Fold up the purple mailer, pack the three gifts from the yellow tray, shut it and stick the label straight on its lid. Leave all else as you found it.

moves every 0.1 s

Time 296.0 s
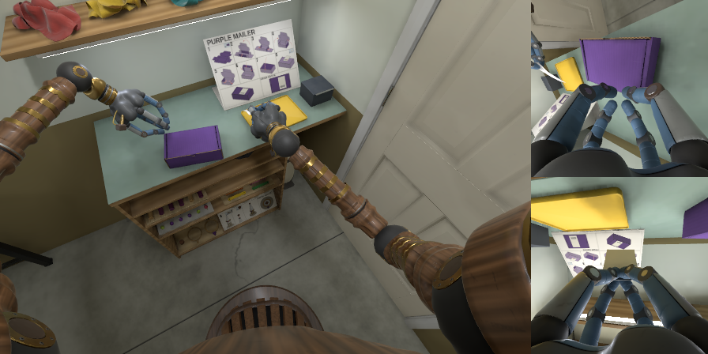C557 R493657426470537588425434502001t500491678i510501679m500511678r489500678e590660298 L406661413556582513459541418020t500520679i520500679m500480679r481500679e355599300 E493557

R444502473501503500500t500515491i478500486m501482490r517499490e460507507 L508499500
R446502475501503500500t500512493i482500489m501487493r512499493e463502511
R448502476500503500500t500513492i480500487m500485491r514499491e465498515
R448501475500503501500t500512493i482500488m500487492r512499493e465495517 L501499499
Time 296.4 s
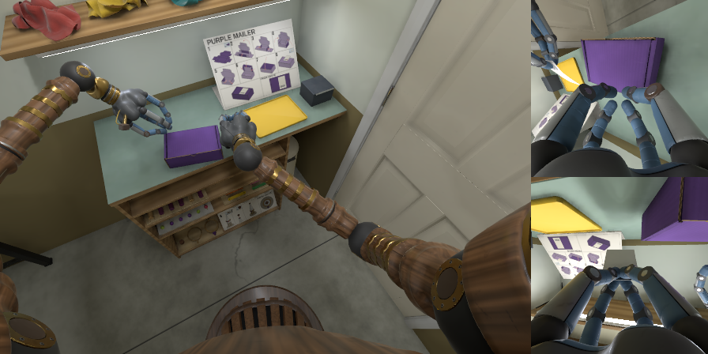C557 R469658416474537589424435506001t500491678i511501679m500511679r489501678e573662302 L408661413556582513459541418020t500520679i520500679m500480679r481500679e356599300 E493557

R449501475500503500500e465492519
R449501476500503500500e463490521
R449501477e461488521
R456500480500502500500e465488517
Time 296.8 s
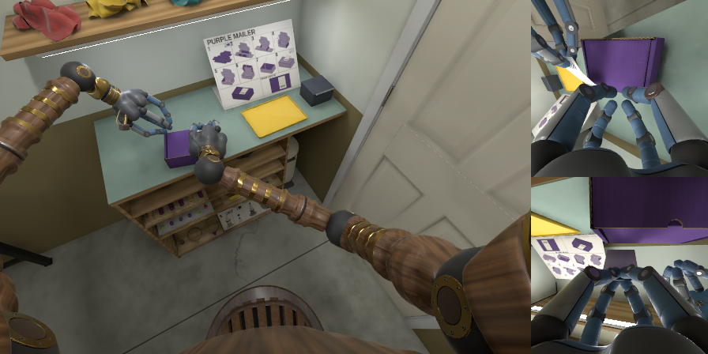C557 R446659406478538590425435509001t500491678i510501679m500511679r489501678e557658310 L408661413556582513459541418020t500520679i520500679m500480679r481500679e356599300 E493557

R467500484e472490513
R482499490e484494508
R495499496e494497504
Rm501487493e499498502
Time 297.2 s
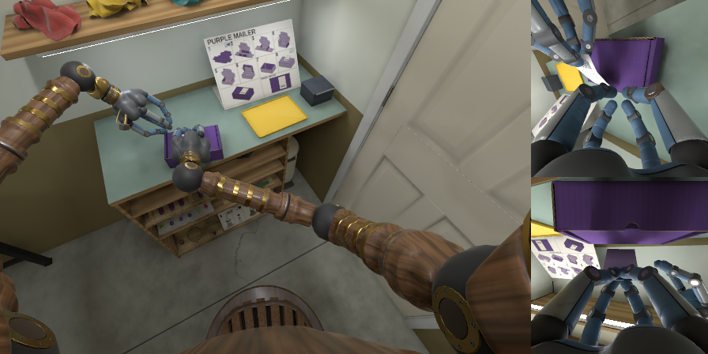C557 R436659401480538590425435510001t500491678i510501679m500511679r489501678e550656313 L408661413556582513459541418020t500520679i520500679m500480679r481500679e357599300 E493557

hold
hold
hold
hold
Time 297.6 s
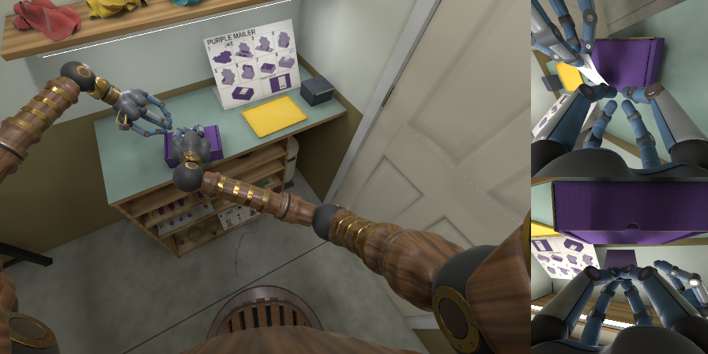C557 R436660401479538590425435510001t500491678i511501679m500512679r489501678e550656313 L408661413556582513459541418020t500520679i520500679m500480679r481500679e356599300 E493557

R502499499 L502499499
hold
R502499499
hold
hold
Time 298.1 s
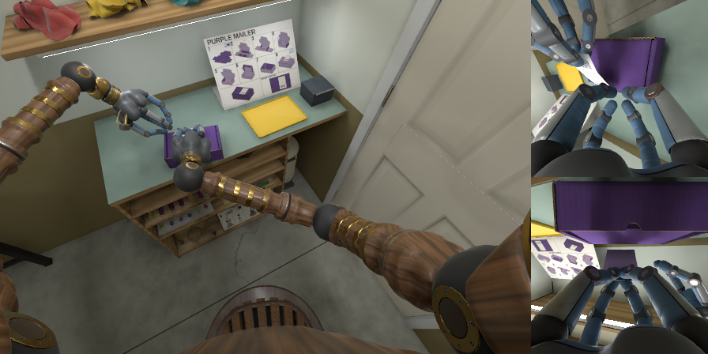C557 R437660401479538590425435510001t500491678i511501679m500512679r489501678e550656313 L408661413556582513459541418020t500520679i520500679m500480679r481500679e356599300 E493557

R502504501 L515499503t500503500i503500500m500497500r497500500
R503509502t500512492i481500488r511498494 L529500506
R503512501 L535501507500500501500t500502500m500498500e512500515
R503512499 L533500507e511498515
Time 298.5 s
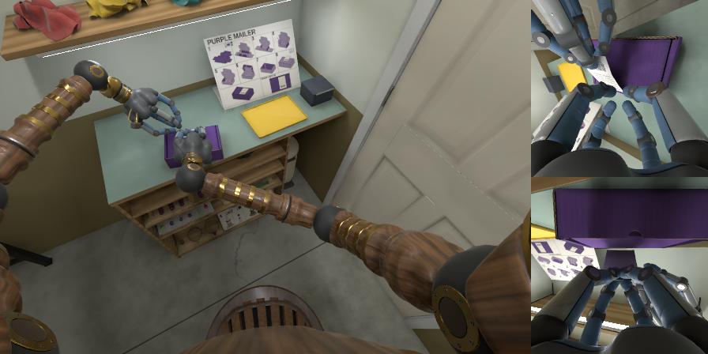C557 R437663402479538590425435510001t500491678i510501679m500512679r489501678e551657312 L418662416556582512459540418025t500522679i522500679m500478679r478500679e359600304 E493557

R503511497 L532502507e512500513
R502510496 L532506506
R501510495 L530511506
R502510495 L527515505
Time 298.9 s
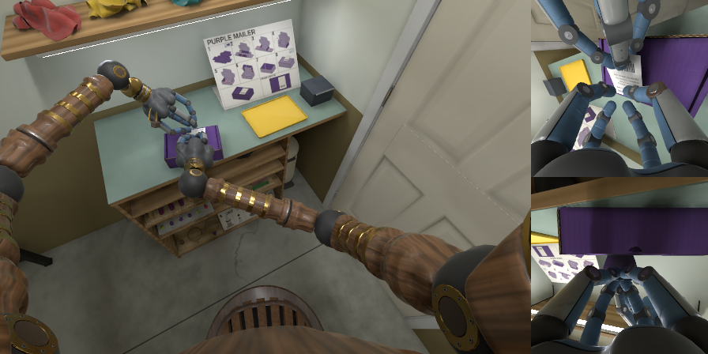C557 R437668401479538590425435510001t500491678i510501679m500511679r489501678e551658309 L431665419556582512459540418025t500522679i522500679m500478679r478500679e365601309 E493557

R502506496 L516514502
L506512500
L501510499
L500510498e504503503
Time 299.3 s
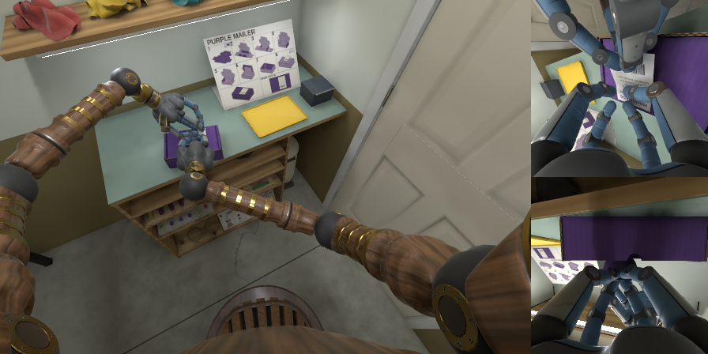C557 R437670400479538590425435510001t500491678i510501679m500511679r489501678e551659308 L435671420556582512459540418025t500522679i522500679m500478679r478500679e368604310 E493557

L501509498
L501508499
L502510500
Rt500514492i478500486m501485492r513498493 L502511500t500505503r497503501
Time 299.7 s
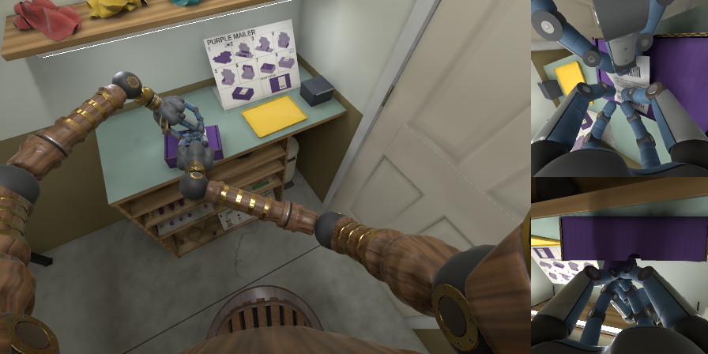C557 R437670401479538590425435510001t500491678i510501679m500512679r489501678e551659309 L434673420556582513459540418020t500517676i522500679m500478679r482497677e368605311 E493557

Rt500516490i476500484m501483490r515498491 L502511499t500507504r495504502
Rt500517489i474500482m501481488r517498489 Lt500510505r493505503
Lt500512506r491506505
Rr517498490 Lt500514507r490506505
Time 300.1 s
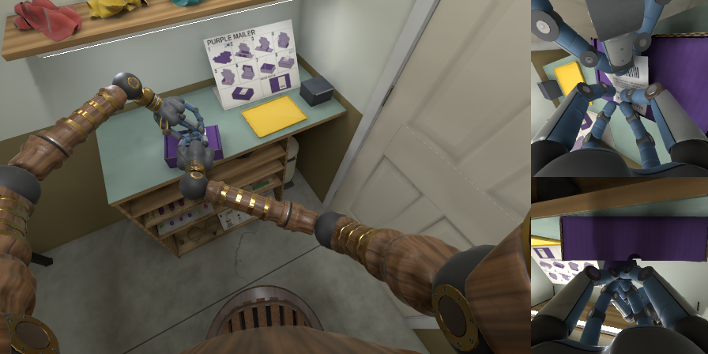C557 R437670401479538590425435510001t500491678i510501679m500511679r489501678e551659309 L434674420556582513459540418017t500515675i522500679m500478679r483497676e368605311 E493557

R501499499m501482489 Lt500515508r489507506
Lt500517508r487507506
Rt500513492i480500487m501486492r513499493 Lt500518509r486508507
Rt500504498i493500497m500495498r504500498 Lt500519509r485508507
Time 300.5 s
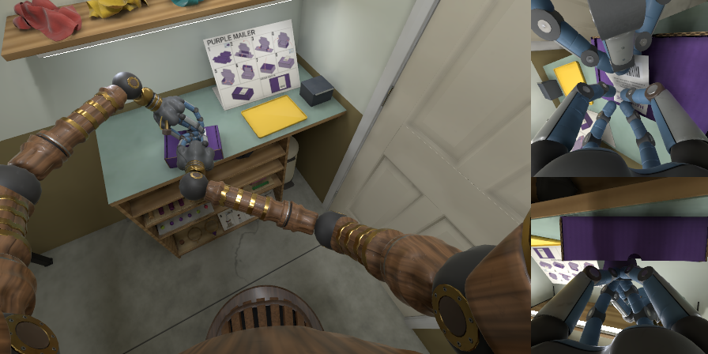C557 R437670401479538590425435510001t500491678i510501679m500511679r489501679e551659309 L434673421556582513459541418018t500516675i522500679m500478679r483498676e368605311 E493557

R501498499t500499500i501500500m500501500r499500500 Lt500521509r484508507
Rt500499500i501500500m500501500r499500500 Lt500521509r483508507
R501497500t500498499i502501499m500502499r498500499 Lt500522509r482507507
R501497499t500498499i503501499m500502499r498500499 Lt500523509r481507507
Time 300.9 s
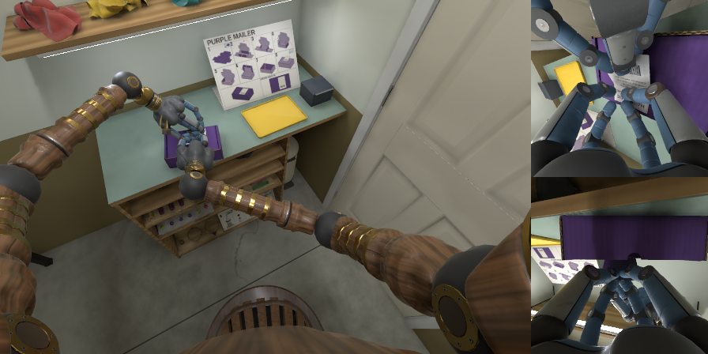C557 R437670401479538590425435510005t500489678i512500679m499513679r487501679e551659309 L434673421556582513459541418020t500517676i522500679m500478679r483500677e368605311 E493557

Rt500493500i507501500m500505500r495500500 Lt500524509r480507507
R502498498t500486500i514501500m500510500r490500500 Lt500525509r479506507
R502497497t500480500i520501500m500513500r487500500 L502512498t500525510r478506508
R503497492t500480501i521504501 Lt500525510r478505508
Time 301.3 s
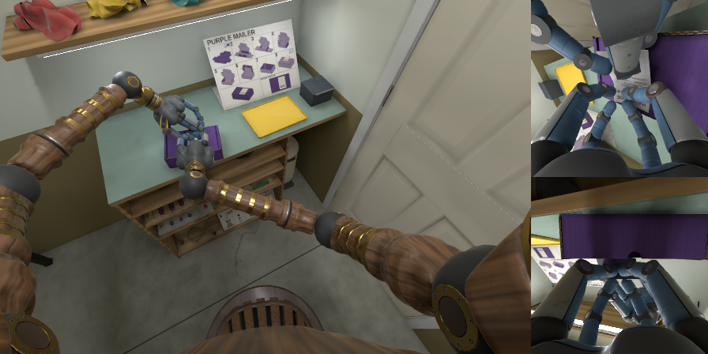C557 R437669401479538590425435510022t500480676i516494675m499522678r478501678e551659309 L435673421556582513459541418022t500519677i522500679m500478679r482503677e368605311 E493557

R504497487t500482503i522505504 Lt500525509r477503508
R505498485500501500500i513504503r498499501e503503494 Lr477501508
R505498484t500505498i498500500m501494498r506499498e502503494 Lr477500508
R507498482t500516494i484500495m501485494r514500494e502505492 Lr476500509
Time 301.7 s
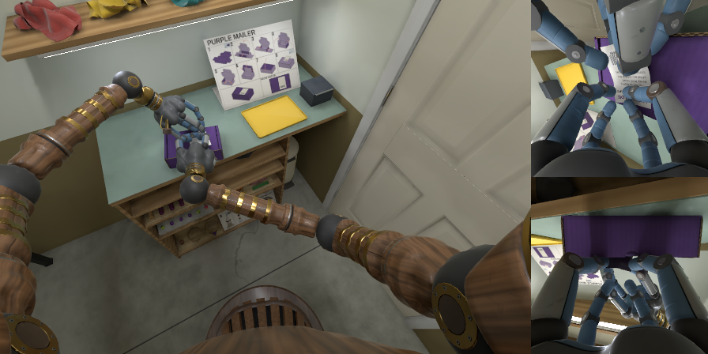C557 R438669398478537590426434509046t500461681i535501678m500527678r474500678e552660307 L435673420556582512460540418024t500522678i522500679m500478679r480504678e368605311 E493557

R507498479t500522490i475499489m500479489r521500489 Lr476499508
R504498484i480499491r516500491 Lt500520508r479500507
Rt500514493i489500495m500491495r509500495
Rt500510495i492498497m500497499r503501499 Lt500518507
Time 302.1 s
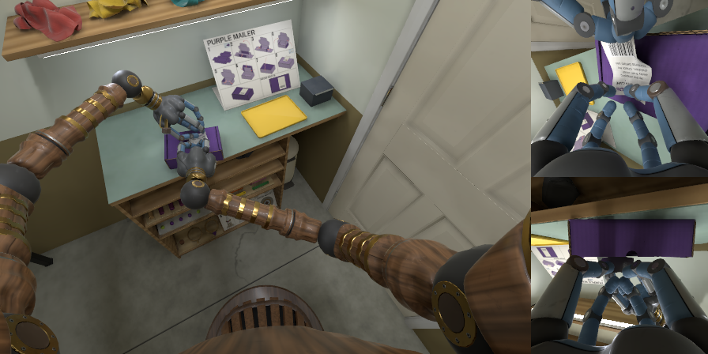C557 R439669394479537590425434509016t500474677i519502673m501510670r490498670e553662305 L435672420556582512460540418027t500524679i522500679m500478679r475500680e368605312 E493557

Rt500509496i494497498m499499501r501502501 Lt500517507r482502506
R501498497t500505498i496497499m499500501r500501501
R500498500t500501499i499499499m500500499r501500499 Lt500516507r483503506
R500498503t500499500i501500500r501500499 Lt500516506
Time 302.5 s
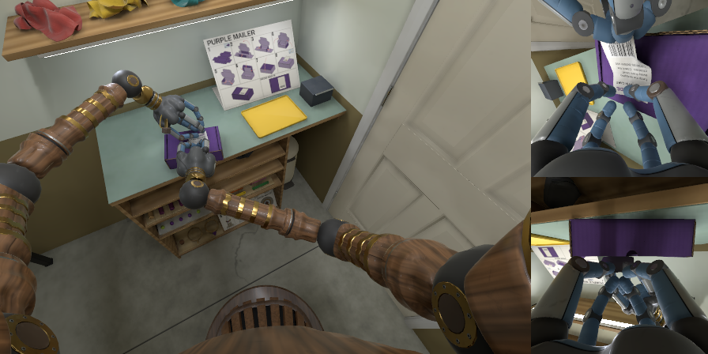C557 R439669394479537591425434510016t500475677i518503674m501510671r489498672e552661305 L434672421556582512460539417026t500523679i522500679m500478679r475499680e368605313 E493557

R499498506t500498500i502500499m500501499r499500499 L501513501t500515506r484503506
R499499507t500497500i503500499m500502499r498500499 L501511501r485504506
R499500507t500496500i503500499m500503500r497500499 L501509501t500514506
R500500504t500494501i504501500m500503500r496500500 L501507501r486504506
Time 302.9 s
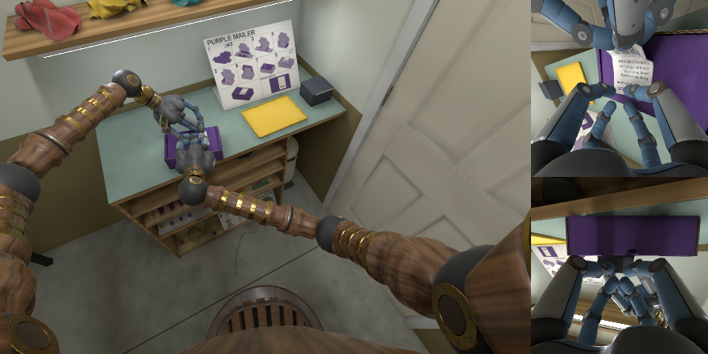C557 R438668396480538590425435510018t500474676i521502673m501512670r488498670e551660307 L435672421556582512459540418027t500524680i522500679m500478679r475500680e368605312 E493557

Rt500493502 Lt500512505r486503505
R502500501t500492502 Lt500511504r487502505
Ri499500500 L500508500t500509504r487502504
Rt500493502i499500500 Lr488502504
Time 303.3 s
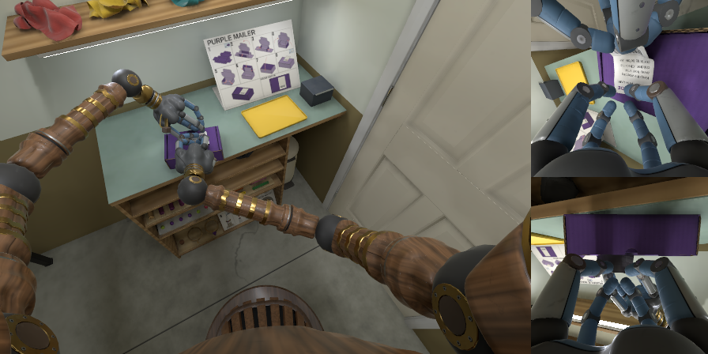C557 R438668396480538590425435510023t500471675i524503674m501514670r485498671e552660307 L435671421556582512459540418028t500525680i522500679m500478679r475501681e368605312 E493557

Rt500493503 Lt500508503
Rt500493503 Lt500507503r489501504
Lr490501503
Rt500493503 Lt500506502
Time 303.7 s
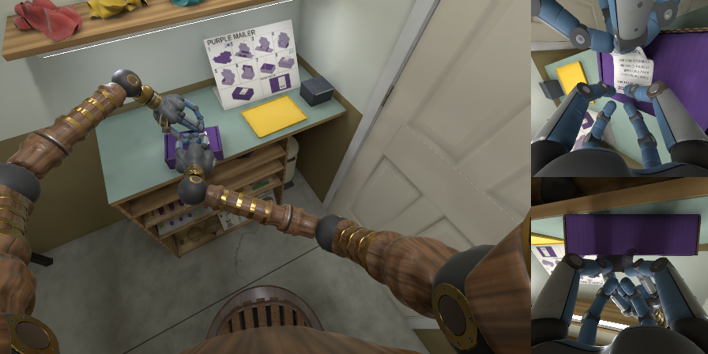C557 R438668396480538590425435510025t500469676i523503674m501514670r485498671e552660307 L435672421556582512460540418027t500524680i522500679m500478679r475500680e368605312 E493557

Rt500490503i505499501m499509503r492501502 Lt500506502r491502503
R501500499t500490501i514498503m499521506r480501505 Lt500506502r491502503
R501499498t500490500i519498504m499526507r475502507 Lt500505502r492502503
R501498498t500495500i516498504m499521506r479501506 L501507500501500500500
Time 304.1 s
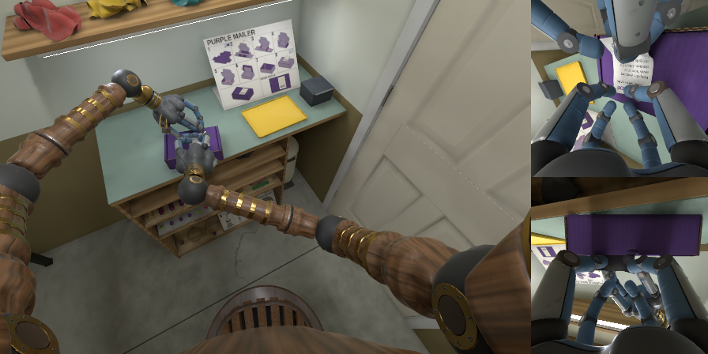C557 R438668396480538590425435510056t500456679i535501676m500531675r468499675e552660307 L434672420556582512459540418026t500524679i522500679m500478679r476500679e368605311 E493557

R501497499i510499502m500513503r487501503 Lt500505502
Ri505499501m500507501 L502506499t500505503r492502503
Lt500504503r493502503
R501499499r498500501
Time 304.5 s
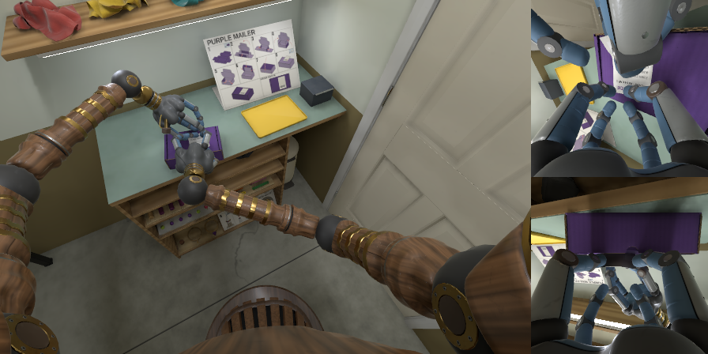C557 R438667396480538590425435510071t500454679i545500678m500545678r456500678e552660307 L434672420556582513460540418025t500523679i522500679m500478679r476500679e368605311 E493557

L502506500
Lt500505502r494503503
hold
hold
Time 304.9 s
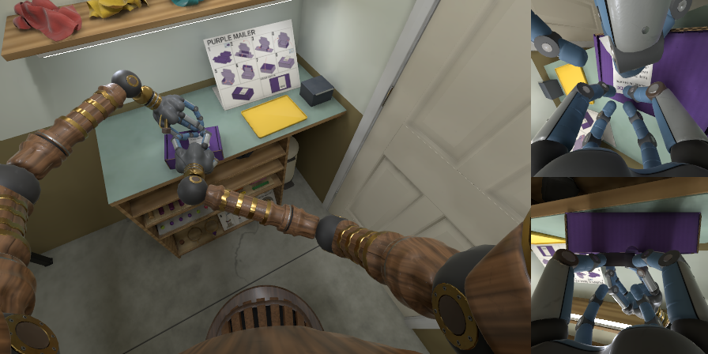C557 R438667396480538590425435510071t500454679i545500678m500545678r454500679e552660307 L434672420556582513460540418025t500522679i522500679m500478679r476500679e368605311 E493557

Lr494503503
hold
R502500500 Lr494502503
hold
R501500500 Lr495503503
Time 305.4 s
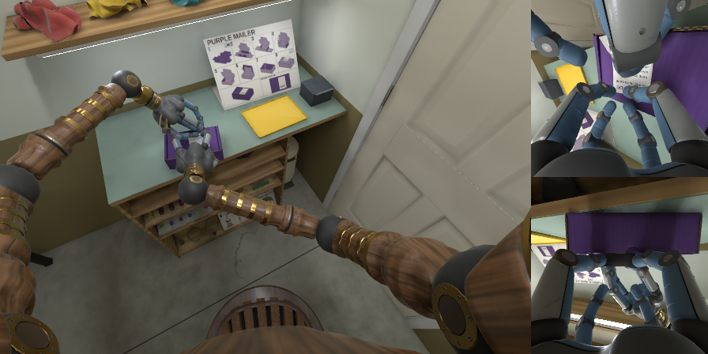C557 R439667396480538590425435510071t500454679i545500678m500545678r454500679e552660306 L434672420556582513460540418025t500522679i522500679m500478679r477500679e368605311 E493557

Lt500505502
hold
Rt500503500i498500501m500498501r504500500
R501500500t500505500i496500501m500496501r506500500
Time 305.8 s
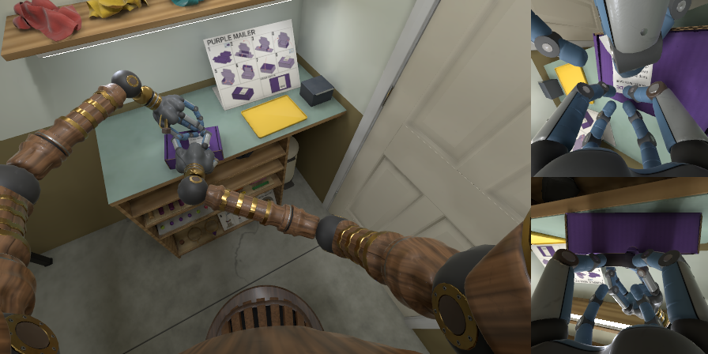C557 R438667396480538590425435510070t500455679i545500679m500545679r455500679e552660306 L434672420556582513460540418024t500522678i522500679m500478679r478500679e368605311 E493557

R502501500t500505500i495500500
R502501501t500505500i494500500m500494500r506500500 Lr494503502
R502501501t500505500i494500500m500494500r506500500
R501502500t500505500i494500500m500494500r506500500
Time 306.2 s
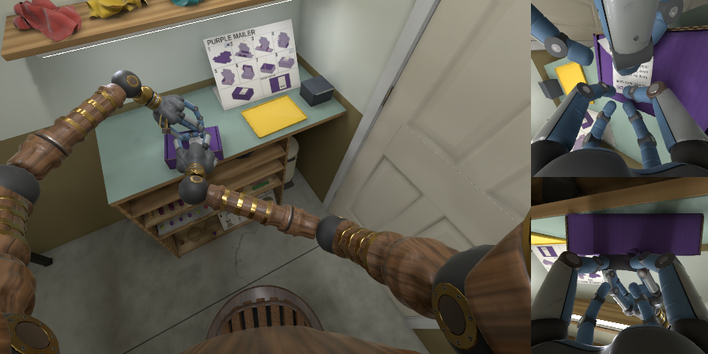C557 R439668396480538590425435510057t500462679i538500679m500539679r462500679e552660306 L434672420556582513460540418024t500522678i522500679m500478679r478500679e368605311 E493557

R501502500t500505500i494500500m500494500r506500500 Lt500505503
R501501500t500505500i494500500m500494500r506500500
R502501500t500505500i494500500m500494500r506500500 Lr495503502
R502501500t500505500i494500500m500494500r506500500
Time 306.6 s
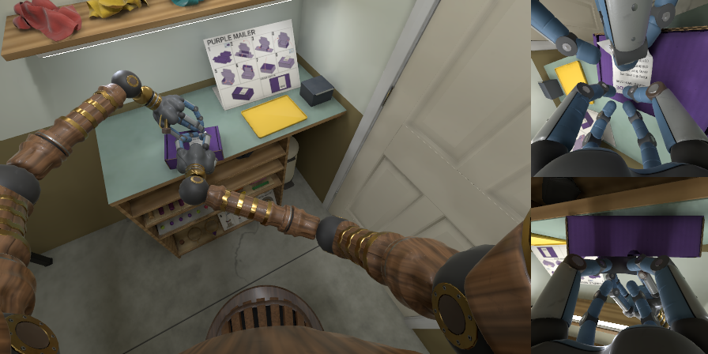C557 R439669397480538590425435510044t500468679i531500679m500532679r469500679e552661306 L434672420556582513460540418024t500521678i522500679m500478679r477500679e368605311 E493557

R501501501t500505500i494500500m500494500r506500500
R501502501t500505500i494500499m500494499r506500499
Rt500505500i494500499m500493499r506500499
R502501500t500505500i494500500m500494500r506500500
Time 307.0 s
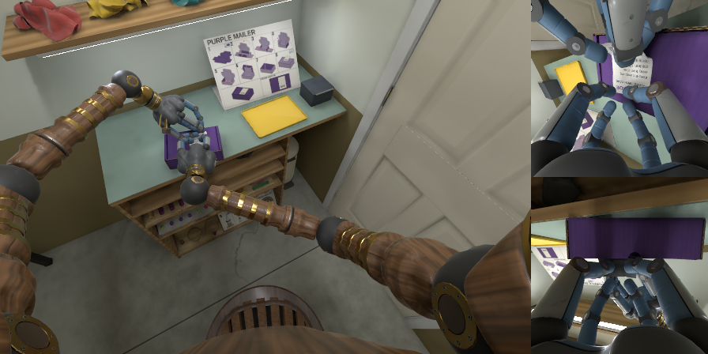C557 R439670397480538590425435510031t500474679i524500679m500525679r476500679e552661306 L434672420556582513460540418024t500521678i522500679m500478679r477500679e368605311 E493557

R502501500t500505500i495500500m500495500r505500500
R502502500t500505500i495500500m500495500r505500500 Lt500506503
Rt500505500i494500500m500494500r506500500
R501501500t500505500i499500500m500494500r505500500
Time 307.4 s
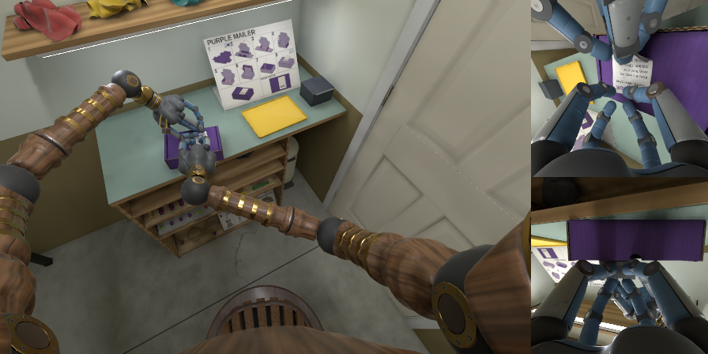C557 R439670397480538590425435510019t500481679i519500680m500520680r482500679e553661305 L434672420556582513460540418024t500521679i522500679m500478679r477500679e368605311 E493557

Rt500506499m500493499r506500499
Rt500506500m501492499r501500499
Rt500500499m501492499 Lr496504502
Rm501492499
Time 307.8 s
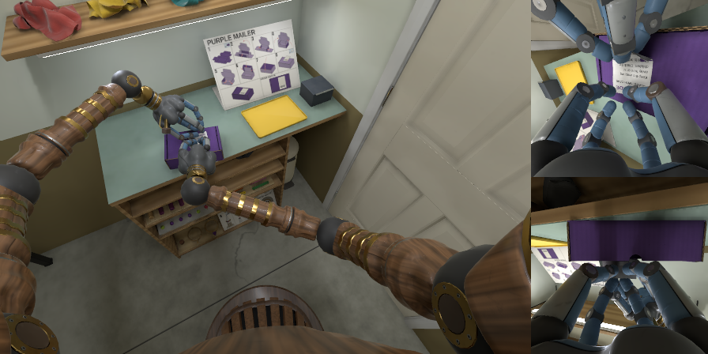C557 R439670397480538590425435511011t500484680i520501680m498515681r483501680e553661305 L434672420556582513460540418024t500521679i522500679m500478679r477500679e368605311 E493557

Rt500505497i494499497m502494496r506499497
Rt500510497i491500496m502493495r510500496 Lt500507503
hold
Rt500509496i489499495m502491495r509499496
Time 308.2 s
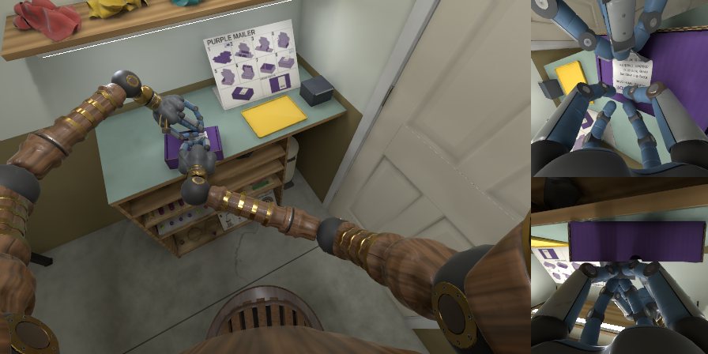C557 R439671397480538590425435511008t500485680i519501679m499512679r486501679e552661305 L434672421556582513460540418024t500522679i522500679m500478679r477500679e368605311 E493557

Rt500509495i488498494m501490494r509498495
Rt500510494i487498493m501489493r510498494
Rt500511494i486497493m501488493r511498494
Rt500512494i485497492m501488493r512498494 L502504498
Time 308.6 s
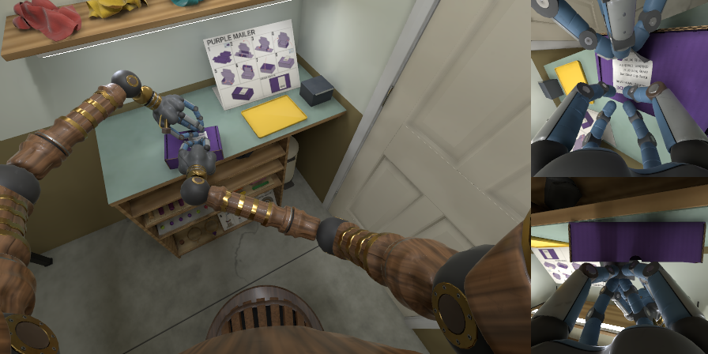C557 R439671397480538590425435511007t500485680i519501679m499511679r486501678e552661305 L434672421556582513460540418024t500522678i522500679m500478679r477500679e368605311 E493557

Rt500513493i484497491m501487492r512499493 L501499498
Ri483497490m501486491r513499492 L499492498r496503501
Rt500514492i482497490m501483490r513499492 L496487497r497502501
Rt500512493i485496492m500487492r512501493 L494485496t500501500r501499499e495491500
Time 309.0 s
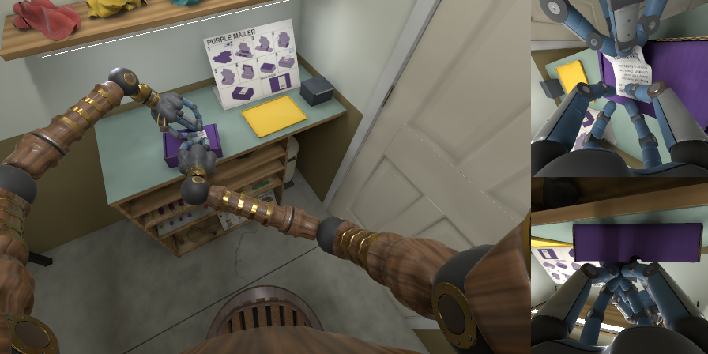C557 R439671397480538590425435511002t500487679i517502678m501508677r489498676e553661305 L433669419556582513459540418030t500528681i522500679m500478679r474503680e367604309 E493557

Rt500509495i489495494m499491495r509502495 L492485496t500496498r503497499
L493486496t500495498
Rt500510495m499490494 L497491498r503498499
Rt500511494i488497494m499488493r511502494 Lt500498499
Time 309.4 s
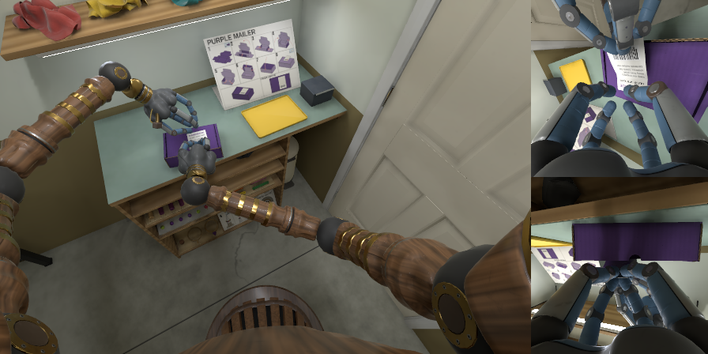C557 R439670397480538590425435511002t500487679i516500678m501508677r489498676e553661305 L430664419556582513460541418026t500523679i522500679m500478679r477500679e364601309 E493557

Rt500512493i487498492m499486491r513502492
Rt500512493i486499493m499485491r514502492
Ri487500493 L499499498
Ri488500493m499485490 L488500494
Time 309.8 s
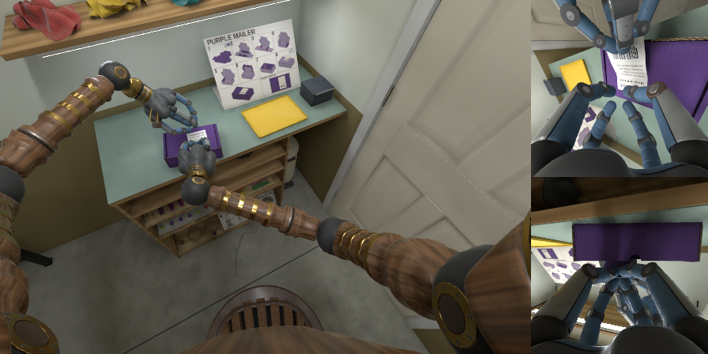C557 R439671397480538590425435511001t500487679i514499677m501508677r490498677e553661305 L430664419556582513460540418025t500522679i522500679m500478679r478500679e364601308 E493557

R501498499t500509495i495501497m499490494r509502495 L476501490500499500500
R501496501t500510494i493501496m499488492r510502494 L469502488500498500500e489501487
R500493503t500511494i492501496m499486491r512502493 L471504489
R500492504t500512493i490502495m499484490r514501492 L478512490500499500500
